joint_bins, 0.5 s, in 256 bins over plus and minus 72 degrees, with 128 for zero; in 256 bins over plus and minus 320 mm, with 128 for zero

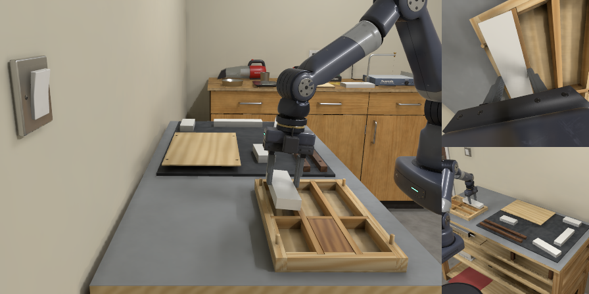R joints -24 46 73 -1 56 115, 559 217 71, 9 3 -100, -100 3 -9, 52. Torso joints 514. Base. Camera 721 1138 409, -2 -96 -27, -100 2 1

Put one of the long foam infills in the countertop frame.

128 130 128 128 127 126 113 128 128 128 128
